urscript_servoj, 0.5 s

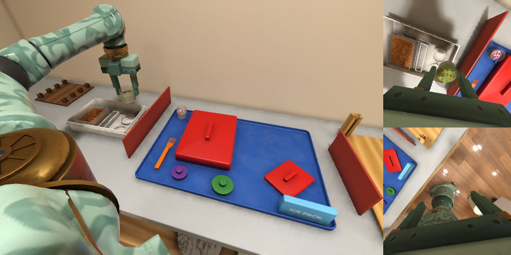R joints 138 40 -94 114 -95 119 -145, 383 -151 293, 0 0 -100, 0 -100 0, 110. L joints 99 100 -79 85 133 -124 73, 326 654 142, 1 -1 -100, 70 -71 2, 52. Torso joints 276. Base. Head 52 40. Camera 144 67 460, 48 60 -64, 78 -62 0
servoj([2.4098, 0.6995, -1.6411, 1.9938, -1.6663, 2.0817, -2.5355]) # right
rq_move(0) # right
servoj([1.7279, 1.7431, -1.3755, 1.4798, 2.3263, -2.1619, 1.2690]) # left
rq_move(134) # left
set_torso([0.276])
set_base([0.000, 0.000, 0.0000])
set_head([0.8995, 0.7003])

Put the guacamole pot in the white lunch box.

servoj([2.4098, 0.7009, -1.6418, 1.9942, -1.6668, 2.0819, -2.5368]) # right
servoj([1.7110, 1.7784, -1.4872, 1.4313, 2.2273, -1.9668, 0.9586]) # left
rq_move(157) # left
set_base([0.000, 0.000, -0.0003])
